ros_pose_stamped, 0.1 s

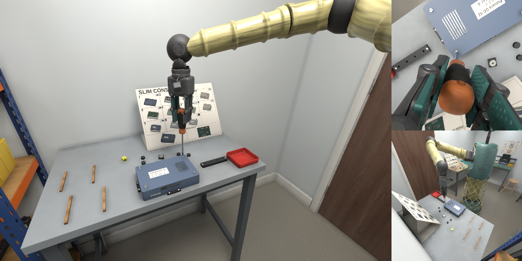R 764 -343 221, 0 1 -100, 96 29 0, 31. Base. Camera 329 110 472, 57 -70 -44, -77 -63 1
pose: {position: {x: 0.7644, y: -0.3428, z: 0.2208}, orientation: {x: -0.595, y: -0.804, z: -0.003, w: 0.004}}
gripper: {position: 0.0309}
base: {forward: 0.0000, left: 0.0000, turn_left: 0.000}

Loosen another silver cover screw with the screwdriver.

pose: {position: {x: 0.7629, y: -0.3428, z: 0.2213}, orientation: {x: -0.760, y: -0.650, z: 0.001, w: 0.002}}
gripper: {position: 0.0216}
